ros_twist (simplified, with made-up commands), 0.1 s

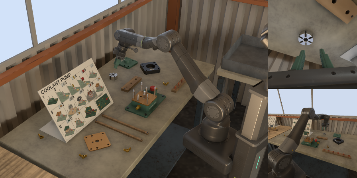R 811 89 118, 21 28 -94, -81 59 0, 38. Base. Camera -678 1226 1169, 63 -55 -55, -65 -76 1

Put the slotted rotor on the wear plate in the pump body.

twist: {linear: {x: 0.067, y: -0.011, z: -0.129}, angular: {x: -0.33, y: 0.32, z: -0.33}}
gripper: {position: 0.069}
cmd_vel: {linear: {x: 0.000, y: 0.000}, angular: {z: 0.00}}
